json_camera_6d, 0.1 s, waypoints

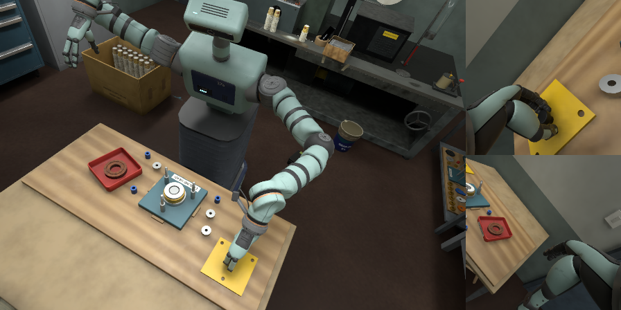R -448 -296 808, -16 65 74, -36 66 -66, 81, tips 13 -10 103, 18 89 104, 3 90 105. L 1 275 712, -15 66 74, 45 -62 64, 21, tips 13 -21 105, 20 -55 105, 5 -54 105. Base. Camera 740, 16 -65 -74
{"right": {"position": [-0.448, -0.296, 0.808], "rotation": [0.920, 0.370, -0.131, -0.360, 0.662, -0.658], "gripper": 0.081, "thumb": [0.013, -0.010, 0.103], "index": [0.018, 0.089, 0.104], "middle": [0.003, 0.090, 0.105]}, "left": {"position": [0.001, 0.275, 0.712], "rotation": [-0.881, -0.429, 0.200, 0.448, -0.619, 0.645], "gripper": 0.021, "thumb": [0.013, -0.021, 0.105], "index": [0.020, -0.055, 0.105], "middle": [0.005, -0.054, 0.105]}, "base": [0.000, 0.000, 0.000]}

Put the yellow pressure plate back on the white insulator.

{"right": {"position": [-0.448, -0.296, 0.808], "rotation": [0.920, 0.370, -0.131, -0.360, 0.661, -0.658], "gripper": 0.081, "thumb": [0.013, -0.010, 0.103], "index": [0.018, 0.089, 0.104], "middle": [0.003, 0.090, 0.105]}, "left": {"position": [0.000, 0.275, 0.712], "rotation": [-0.880, -0.431, 0.198, 0.449, -0.624, 0.640], "gripper": 0.011, "thumb": [0.013, -0.026, 0.105], "index": [0.020, -0.050, 0.105], "middle": [0.005, -0.049, 0.105]}, "base": [0.000, 0.000, 0.000]}
